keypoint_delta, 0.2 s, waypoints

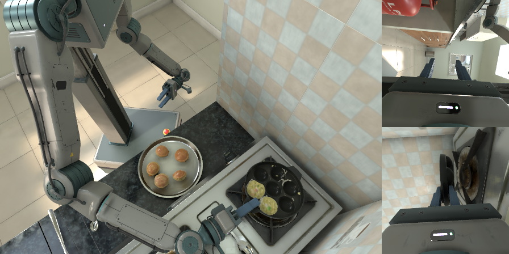R 142 711 143, 85 13 52, -10 99 -8, 18. L -203 1049 731, -53 -3 -85, 1 -100 3, 52. Camera 1728, -4 87 48, 100 4 0

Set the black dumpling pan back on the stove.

R506497499496544498496508498 L498500501502499499502499499
